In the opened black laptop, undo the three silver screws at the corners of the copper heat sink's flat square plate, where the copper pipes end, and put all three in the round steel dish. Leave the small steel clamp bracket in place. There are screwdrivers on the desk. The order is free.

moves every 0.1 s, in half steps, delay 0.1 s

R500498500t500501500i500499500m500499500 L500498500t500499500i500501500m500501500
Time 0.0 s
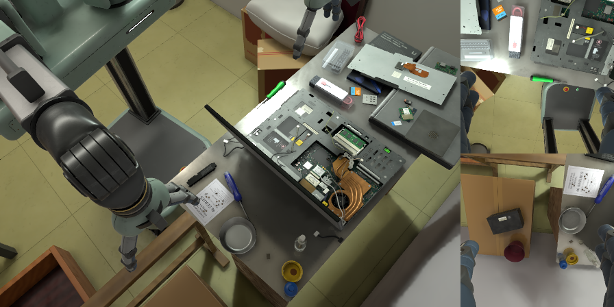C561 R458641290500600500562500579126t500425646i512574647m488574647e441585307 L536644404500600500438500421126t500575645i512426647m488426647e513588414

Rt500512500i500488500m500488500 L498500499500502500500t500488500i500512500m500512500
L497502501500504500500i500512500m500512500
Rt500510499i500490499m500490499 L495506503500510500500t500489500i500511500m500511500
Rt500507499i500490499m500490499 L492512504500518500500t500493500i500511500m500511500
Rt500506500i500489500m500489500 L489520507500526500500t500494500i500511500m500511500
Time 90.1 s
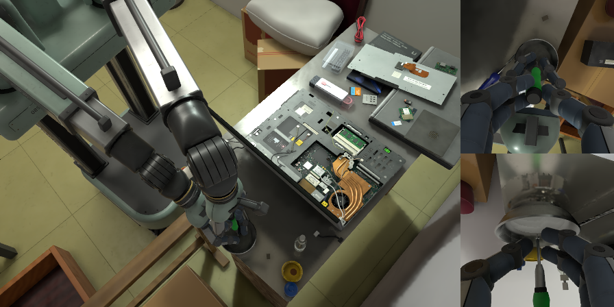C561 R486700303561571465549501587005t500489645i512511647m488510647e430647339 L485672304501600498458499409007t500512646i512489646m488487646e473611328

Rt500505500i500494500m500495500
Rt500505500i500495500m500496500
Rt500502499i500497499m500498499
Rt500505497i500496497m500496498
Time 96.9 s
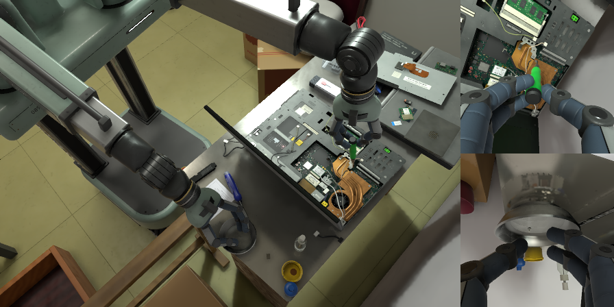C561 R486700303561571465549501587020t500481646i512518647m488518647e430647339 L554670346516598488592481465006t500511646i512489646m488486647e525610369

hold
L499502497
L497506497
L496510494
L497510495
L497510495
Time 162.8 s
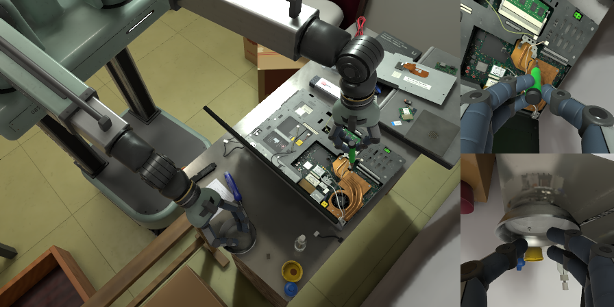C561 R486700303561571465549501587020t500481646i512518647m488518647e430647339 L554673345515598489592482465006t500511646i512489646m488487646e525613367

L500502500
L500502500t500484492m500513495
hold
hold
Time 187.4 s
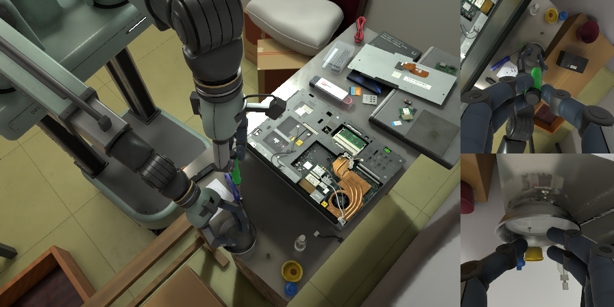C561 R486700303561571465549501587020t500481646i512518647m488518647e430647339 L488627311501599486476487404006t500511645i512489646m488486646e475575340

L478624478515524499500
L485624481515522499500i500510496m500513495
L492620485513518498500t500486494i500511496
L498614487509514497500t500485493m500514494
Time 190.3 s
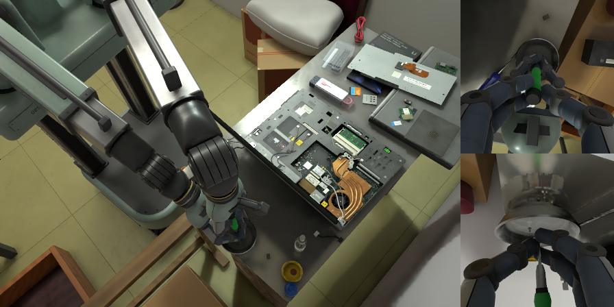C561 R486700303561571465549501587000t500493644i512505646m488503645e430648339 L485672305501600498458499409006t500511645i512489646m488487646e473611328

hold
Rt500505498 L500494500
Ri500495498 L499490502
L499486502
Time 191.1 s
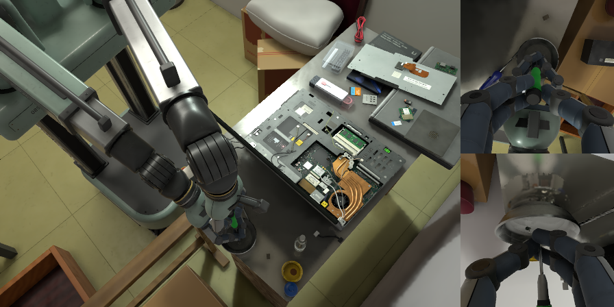C561 R486700303561571465549501587000t500494644i512503645m488503646e430647339 L485669305501600498458499409006t500511645i512489646m488487646e473608328

Rt500505498i500497499m500496498 L499466504
Rt500506498i500496499 L499476504
hold
Rm500496498
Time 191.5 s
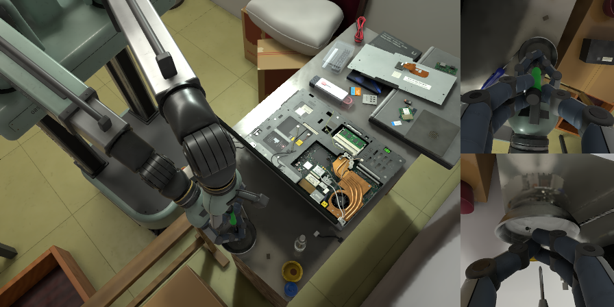C561 R486700303561571465549501587000t500495644i512503646m488503645e430647339 L485665305501600498458499409006t500511645i512489646m488487646e473605329

Rt500503498i500498499m500497499 L500496500
Rt500501500i500500499m500499500
Ri500500499
Rt500499500i500501500m500501500 L500492500
Rt500495500i500506501m500506500 L500484500
Rt500489500i500512501m500512500 L499466502498502499500
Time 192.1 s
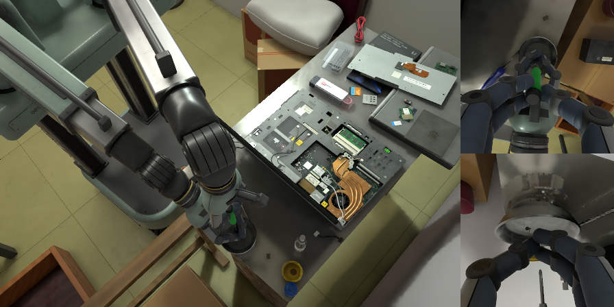C561 R486700303561571465549501587000t500493645i512505646m488505646e430647339 L485664305501600498458499409006t500511645i512489646m488487646e473604329

Rt500488501i500513501m500513501 L499442502498506499500
Rm500510501 L501416504494518498500
L503396505493534496500
L506384506487552494500
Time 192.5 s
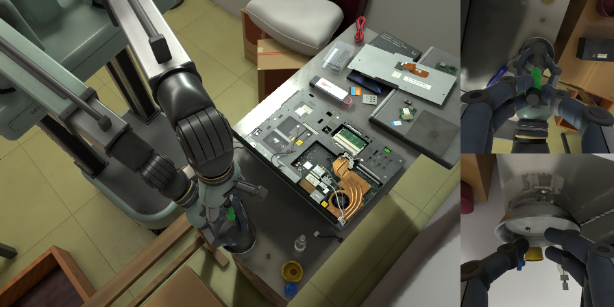C561 R486700303561571465549501587019t500482646i512517647m488517647e430647339 L485652306502600496450497413006t500511645i512489646m488487646e472594330

Ri500501500 L511376510486566491500
L521374513485574489500
L532376519486578485500
L543380522487578481500
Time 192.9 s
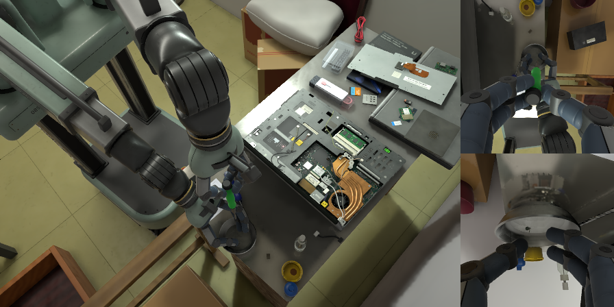C561 R486700303561571465549501587020t500481646i512518647m488518647e430647339 L489630308505599485417495444006t500511645i512489646m488487646e474577337

L554384528490578480500
L565390534492580479500
L576400537495580475500
L585416542498584472500
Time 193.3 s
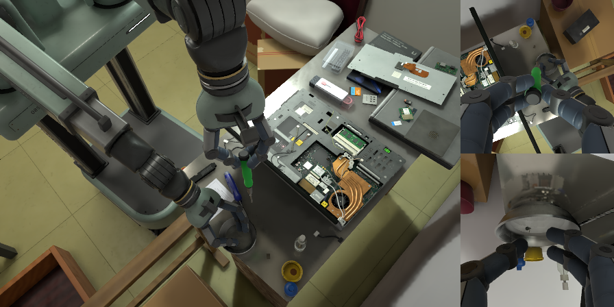C561 R486700303561571465549501587020t500481646i512518647m488518647e430647339 L498614312508597478402503480006t500511645i512489646m488487646e480563345

L594434547504588468500
L601458552509592465500
L607488553514594464500
L605516551516594463500
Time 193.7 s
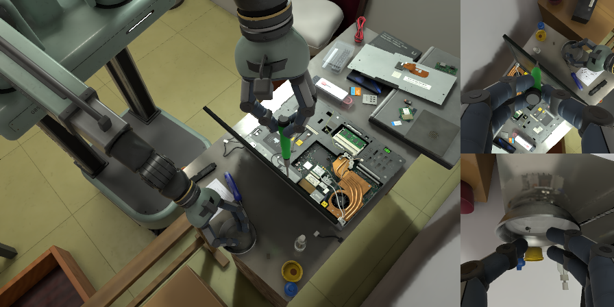C561 R486700303561571465549501587020t500481646i512518647m488518647e430647339 L514606320514596476407521531006t500511645i512489646m488487646e491556352

L604542550519590466500
L598560548521586467500
L592574547522580471500
L587580543521576473500
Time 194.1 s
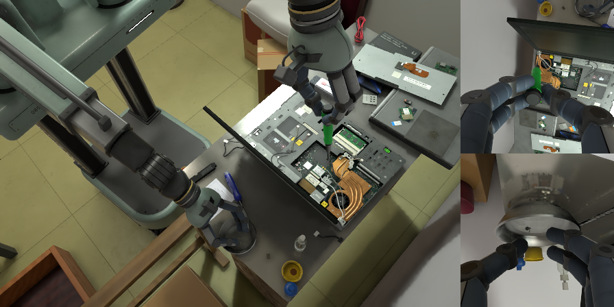C561 R486700303561571465549501587020t500481646i512518647m488518647e430647339 L531614328520595478439530573006t500511645i512489646m488487646e502564358

L583586542521572475500
L581590541520570477500
L576594537520570477500
L571600535519572479500
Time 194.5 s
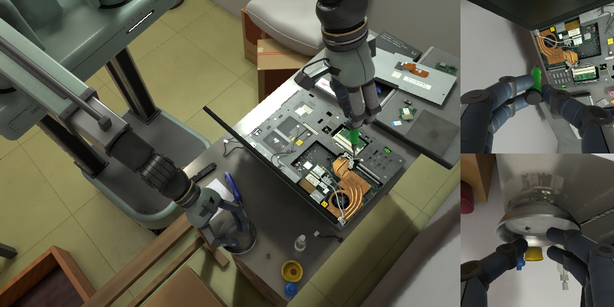C561 R486700303561571465549501587020t500481646i512518647m488518647e430647339 L545629335524595480477526594006t500511645i512489646m488487646e512577363

L564606531521574480500
L556612529521578480500
L546616521522580478500
L534618517519580479500
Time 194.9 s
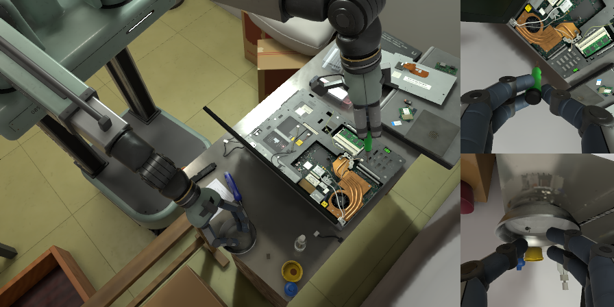C561 R486700303561571465549501587020t500481646i512518647m488518647e430647339 L555650340527594480528512595006t500511645i512489646m488487646e519593367

L522616509519574481500
L515606505516562484500
L513588500512544489500
L509564499507526492500
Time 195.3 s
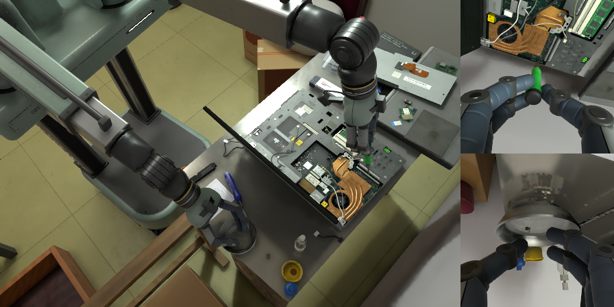C561 R486700303561571465549501587020t500481646i512518647m488518647e430647339 L558666340528594479557502582006t500511645i512489646m488487646e521609369

L507540498
L505520497501504498500
L503508499
hold
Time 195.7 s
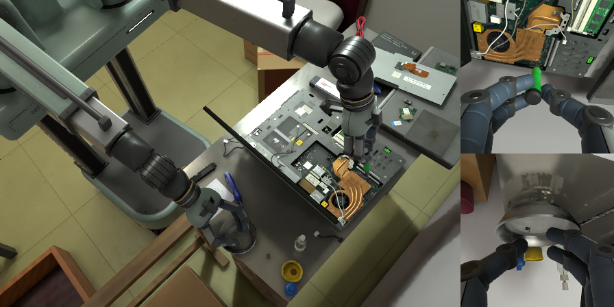C561 R486700303561571465549501587020t500481646i512518647m488518647e430647339 L559672340528594479561500579006t500511645i512489646m488487646e522614368

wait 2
L499502497
L501506496
L502510494
L504510495
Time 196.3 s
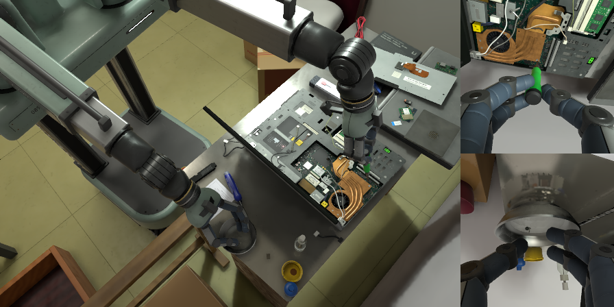C561 R486700303561571465549501587020t500481646i512518647m488518647e430647339 L559672339528594479561500579006t500511645i512489646m488487646e523615368

L503508497
L503506497
hold
hold
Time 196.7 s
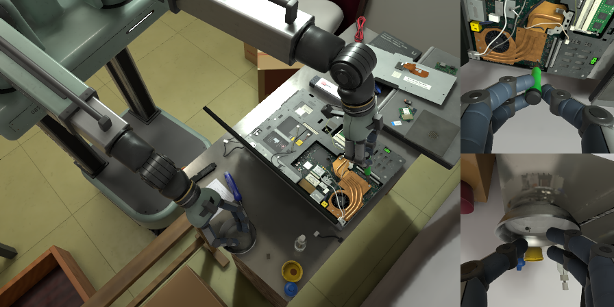C561 R486700303561571465549501587020t500481646i512518647m488518647e430647339 L560674339528594478561500579006t500511645i512489646m488487646e523616367

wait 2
L499500502
hold
L502502501
L503502499
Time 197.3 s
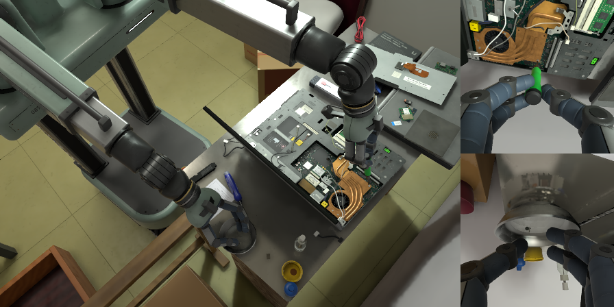C561 R486700303561571465549501587020t500481646i512518647m488518647e430647339 L560674339528594479561500579006t500511645i512489646m488487646e523616367

L503502499
L501502498
L500502500
L500502500
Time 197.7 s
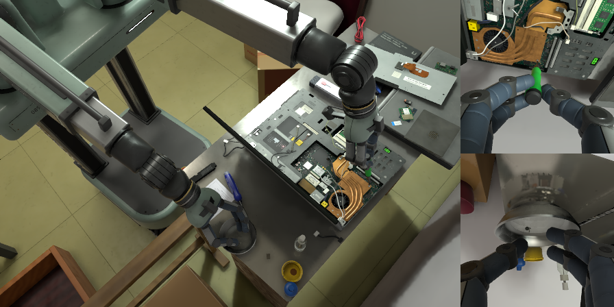C561 R486700303561571465549501587020t500481646i512518647m488518647e430647339 L561675339528594479561500579006t500511645i512489646m488487646e524617367

L500502500
L502502501
hold
L500502500
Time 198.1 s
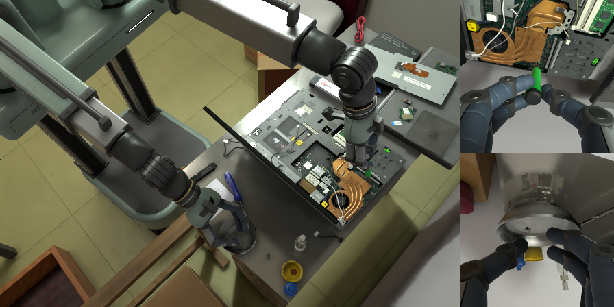C561 R486700303561571465549501587020t500481646i512518647m488518647e430647339 L561676339528594478561500579006t500511645i512489646m488487646e524617367

hold
hold
L503502499
L503504497
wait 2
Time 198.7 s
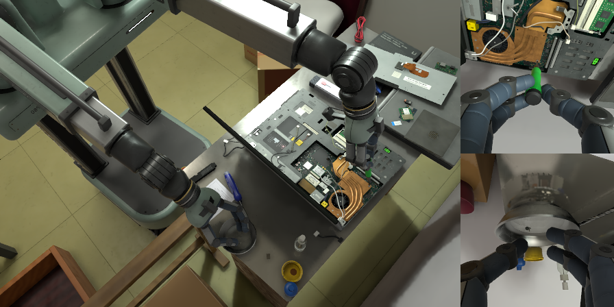C561 R486700303561571465549501587020t500481646i512518647m488518647e430647339 L561676338528593478561500579006t500511645i512489646m488487646e524617367

hold
L502506501
L502506501498500499500
L503506499497500497500
L504506499494498494500i500510497
L504506499490496491500
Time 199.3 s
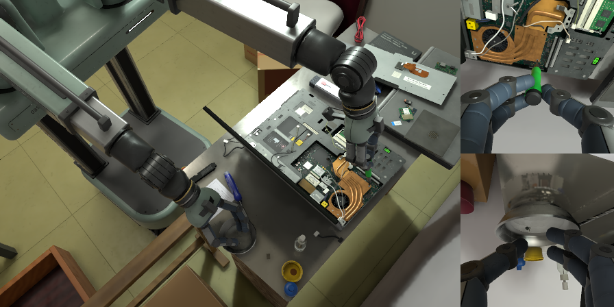C561 R486700304561571465549501587020t500481646i512518647m488518647e430647339 L561676338530593477561500579006t500511645i512489646m488487646e523618368

L504506499489494490500
L506506500487494487500
L506506500485494487500
L506506500487494487500
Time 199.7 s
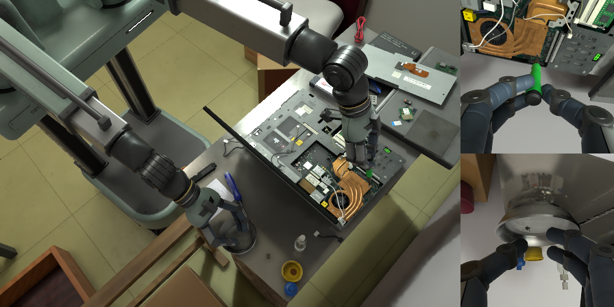C561 R486700304561571465549501587020t500481646i512518647m488518647e430647339 L562676338536589472558502581006t500511645i512489646m488487646e520620371

L506506500489496488500
L505506497490496491500
hold
L503506497495498496500
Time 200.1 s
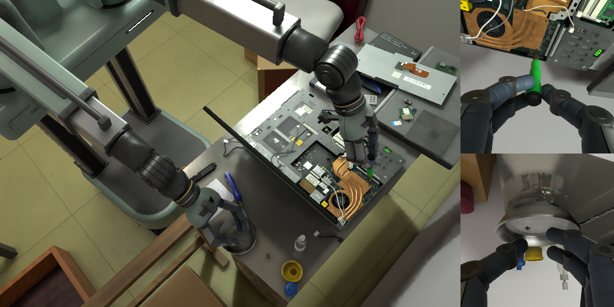C561 R486700304561571465549501587020t500481646i512518647m488518647e430647339 L562675339541585468557503582006t500511645i512489645m488486647e517622373

hold
hold
hold
L503506499497484503500
L500506500494466506500
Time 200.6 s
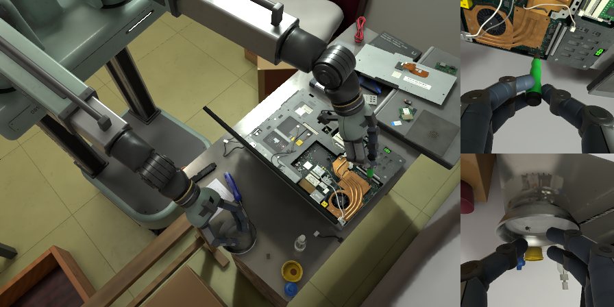C561 R486700304561571465549501587020t500481646i512518647m488518647e430647339 L562675338542585467556504582006t500511645i512489645m488486647e517622373

L497506497488436511500
L496506494483412513500
L496506492480392517500
L499506491478384516500
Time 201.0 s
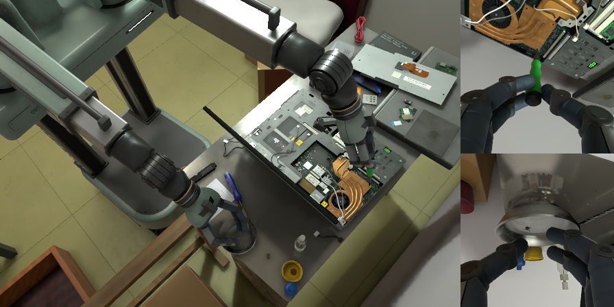C561 R486700304561571465549501587020t500481646i512518647m488518647e430647339 L562676339546586477524513596006t500511645i512489645m488486647e514621367

L500506494479392514500
L502506494482410511500
L503506497489442507500i500508498
hold
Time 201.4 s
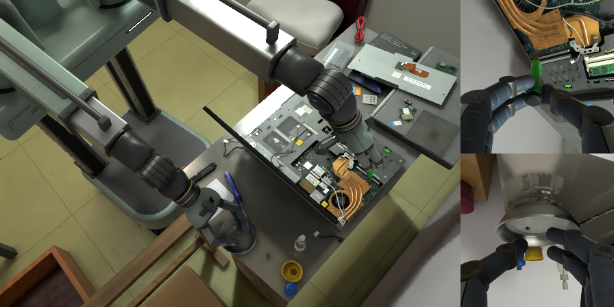C561 R486700303561571465549501587020t500481646i512518647m488518647e430647339 L561676338547588494467523591006t500511645i512489645m488486647e515620358

hold
L502506501500496500500
hold
hold
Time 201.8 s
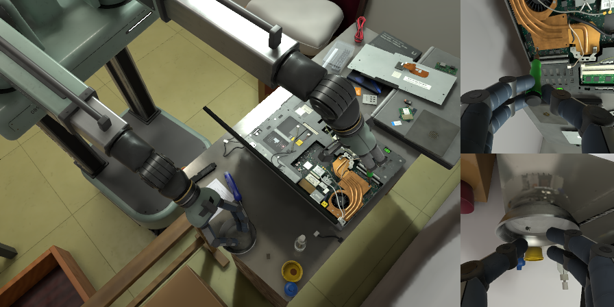C561 R486700303561571465549501587020t500481646i512518647m488518647e430647339 L561676338546589497460524588006t500511645i512489645m488486647e515620357

L501504503501498498500
L499502504501506496500m500515493
L500502506507542490500
L502502507518586485500
L505502510523618480500
